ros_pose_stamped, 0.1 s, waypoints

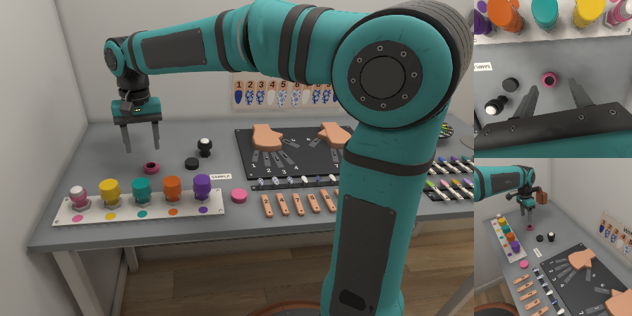R 399 506 87, -10 -4 -99, -38 92 0, 59. Camera -226 234 527, 81 3 -59, 8 -100 5
pose: {position: {x: 0.3988, y: 0.5061, z: 0.0874}, orientation: {x: 0.195, y: -0.979, z: 0.009, w: 0.055}}
gripper: {position: 0.0594}

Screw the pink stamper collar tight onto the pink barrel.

pose: {position: {x: 0.4101, y: 0.4982, z: 0.0448}, orientation: {x: 0.199, y: -0.978, z: 0.012, w: 0.060}}
